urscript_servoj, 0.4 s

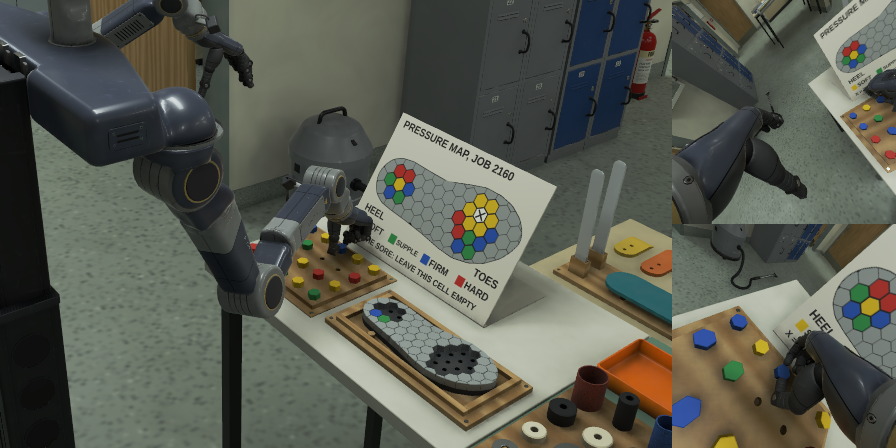R joints -7 31 -20 70 4 -63 10, 587 -21 868, 0 0 -100, 96 29 0, 11, tips 17 27 106, 18 63 107, 7 43 74, -10 40 66, -21 39 59. L joints 58 78 -55 112 63 -100 40, 473 251 1170, 0 0 -100, -100 0 0, 96, tips 15 12 123, 21 -106 124, 4 -106 125, -13 -107 122, -28 -104 102. Torso joints 654. Base. Camera -508 -1211 1846, 58 65 -49, 76 -64 6
servoj([-0.1192, 0.5449, -0.3476, 1.2211, 0.0772, -1.0991, 0.1683]) # right
rq_move(225) # right
set_thumb([0.017, 0.027, 0.106]) # right
set_index([0.018, 0.063, 0.107]) # right
set_middle([0.007, 0.043, 0.074]) # right
set_ring([-0.010, 0.040, 0.066]) # right
set_little([-0.021, 0.039, 0.059]) # right
servoj([1.0147, 1.3650, -0.9682, 1.9610, 1.1037, -1.7381, 0.6906]) # left
rq_move(0) # left
set_thumb([0.015, 0.012, 0.123]) # left
set_index([0.021, -0.106, 0.124]) # left
set_middle([0.004, -0.106, 0.125]) # left
set_ring([-0.013, -0.107, 0.122]) # left
set_little([-0.028, -0.104, 0.102]) # left
set_torso([0.654])
set_base([0.000, 0.000, 0.0000])

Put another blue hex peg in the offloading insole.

rq_move(255) # right
set_thumb([0.018, 0.036, 0.103]) # right
set_index([0.019, 0.053, 0.103]) # right
set_middle([0.007, 0.043, 0.072]) # right
set_ring([-0.010, 0.040, 0.064]) # right
set_little([-0.021, 0.039, 0.057]) # right
set_base([0.000, 0.000, 0.0002])
